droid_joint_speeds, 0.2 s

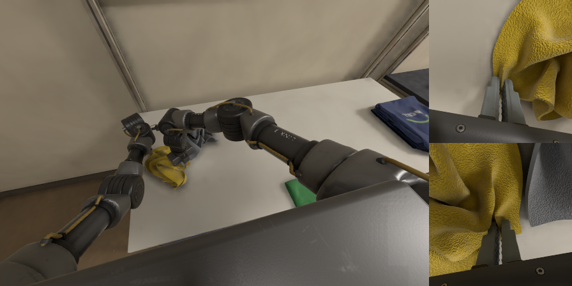R joints 71 -11 -103 53 -72 -10 126, 510 39 836, 0 0 -100, 49 -87 0, 5. L joints 40 -6 -11 52 41 -94 -112, 631 199 836, 0 0 -100, -99 -11 0, 6. Torso joints 838. Base. Head -14 54. Camera 119 -18 1524, 56 -14 -81, -25 -97 0

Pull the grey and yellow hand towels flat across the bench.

[0.00, 0.00, 0.00, -0.01, 0.00, 0.00, 0.00, 0.95, 0.00, 0.00, 0.01, -0.01, 0.00, 0.01, 0.00, 0.94, 0.000, 0.000, 0.000, 0.00, 0.00, 0.00]
